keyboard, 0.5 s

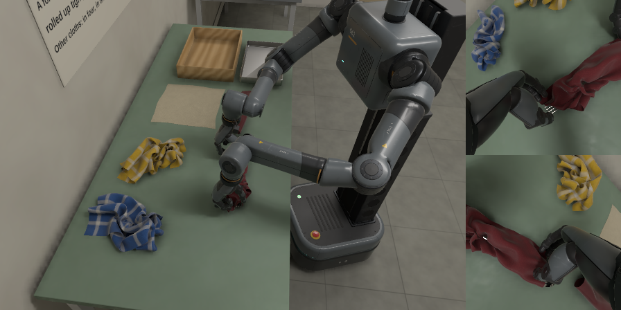R 12 928 876, 49 87 -6, -86 50 10, 37, tips 17 20 124, 26 73 125, 6 73 125, -13 41 67. L 14 927 654, 49 87 -1, 87 -49 -1, 36, tips 17 -21 124, 26 -73 124, 6 -73 125, -13 -40 67. Base. Camera 963, 1 73 68, 100 -1 0

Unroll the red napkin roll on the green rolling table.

R> f9 x1 L> f9
